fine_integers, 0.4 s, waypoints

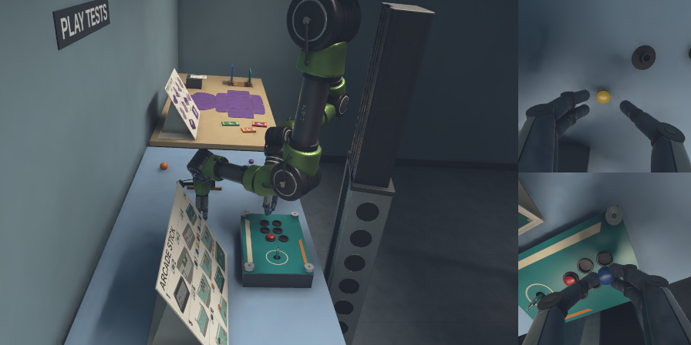R 169 6 122, -1 0 -100, -9 -100 0, 14, tips 0 -16 145, 12 15 147, -12 15 147. L 401 -19 48, 0 0 -100, 26 -97 0, 42, tips 0 30 145, 12 -29 146, -12 -29 146. Base. Camera 81 1106 820, 10 -88 -46, -98 -16 8
16884,552,12234,-31369,1445,95,1421,0,-1639,14523,1151,1502,14654,-1152,1480,14677,40085,-1935,4805,31105,4083,-3,4193,0,3026,14530,1151,-2901,14629,-1152,-2852,14640,0,0,0

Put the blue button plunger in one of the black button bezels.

17728,535,9746,-31371,1445,95,30,0,-370,14071,1152,364,14253,-1151,237,14197,40082,-1945,4804,31111,4084,4,4185,0,3033,14526,1151,-2944,14620,-1152,-2863,14634,4,-3,0
